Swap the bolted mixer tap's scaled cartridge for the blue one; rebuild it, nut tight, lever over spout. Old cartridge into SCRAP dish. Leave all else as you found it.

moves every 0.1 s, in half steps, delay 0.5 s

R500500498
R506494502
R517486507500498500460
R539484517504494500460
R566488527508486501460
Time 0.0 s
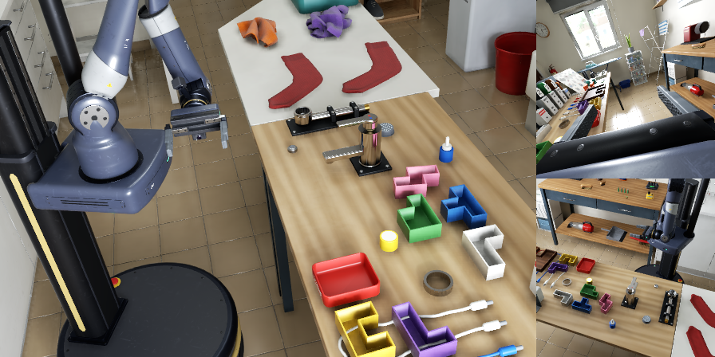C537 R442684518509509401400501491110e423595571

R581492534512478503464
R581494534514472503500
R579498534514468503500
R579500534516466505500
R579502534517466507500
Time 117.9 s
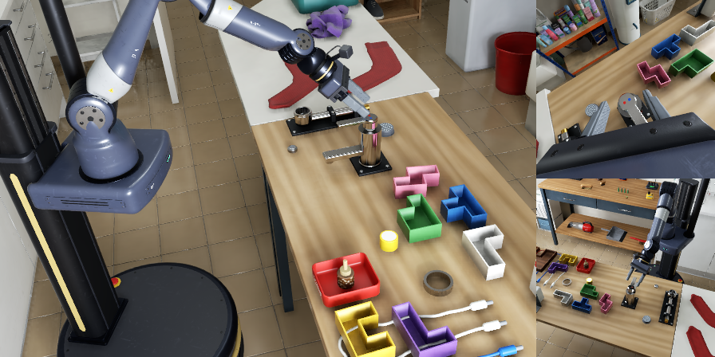C537 R538696569569572488485498401062e432600565

R488494501
hold
hold
hold
hold
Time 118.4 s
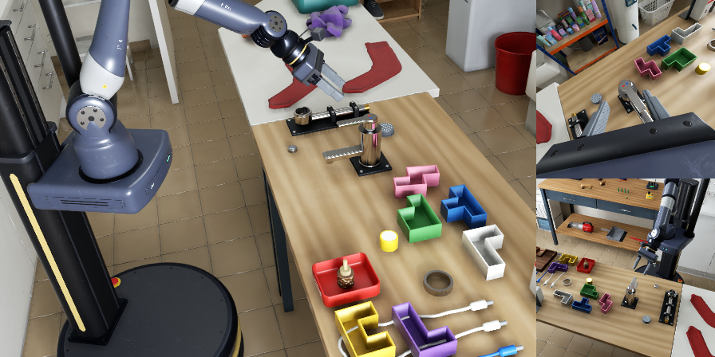C537 R525688571569572488485498401062e419592565

R498500498
hold
hold
hold
hold
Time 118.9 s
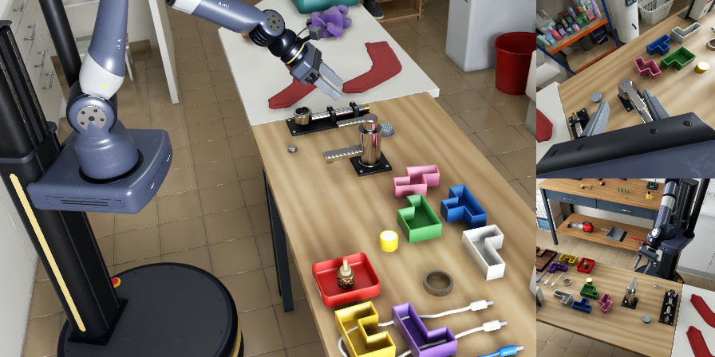C537 R525687571569572488485498401062e419592565

hold
hold
hold
hold
hold
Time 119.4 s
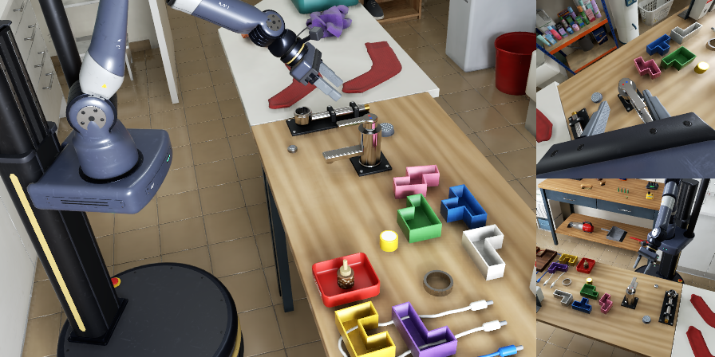C537 R525688571569572488485498401062e419592565

done
